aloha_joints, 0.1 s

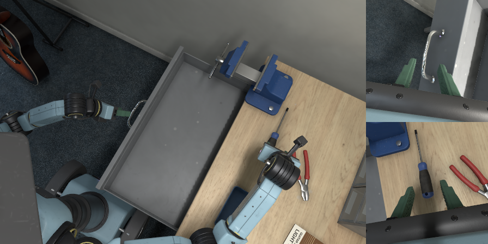R joints 58 59 -25 68 -118 88 -7, 550 -574 978, 47 0 -88, 0 -100 0, 51. L joints 32 12 -44 110 -148 84 62, 450 -25 825, 39 -47 -79, -1 -86 51, 44. Torso joints 216. Camera 270 -385 1951, 22 12 -97, 48 -88 0
[0.560, 0.213, -0.774, 1.916, -2.586, 1.458, 1.076, 0.40, 1.020, 1.035, -0.437, 1.178, -2.053, 1.531, -0.126, 0.47, 0.216]

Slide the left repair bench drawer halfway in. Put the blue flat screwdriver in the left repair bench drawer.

[0.557, 0.198, -0.787, 1.861, -2.600, 1.414, 1.059, 0.40, 0.994, 1.019, -0.444, 1.157, -2.059, 1.488, -0.133, 0.47, 0.216]
